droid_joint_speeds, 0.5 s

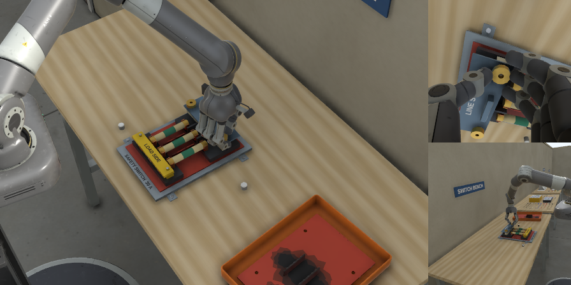R joints -43 66 -58 102 51 66 92, 610 9 952, 0 0 -100, -91 -42 0, 24, tips 0 -22 175, 30 17 177, 0 25 179, -30 15 176. Torso joints 909. Base. Camera 136 -1093 2293, 25 61 -75, 91 -42 -4

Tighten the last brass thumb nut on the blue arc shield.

[0.11, -0.17, 0.19, 0.01, -0.16, -0.20, -0.80, 0.78, 0.000, -0.025, 0.005, 0.000, 0.009, 0.000, 0.000, 0.031, 0.006, 0.000, 0.009, 0.000, 0.000, 0.000, 0.000, 0.000]
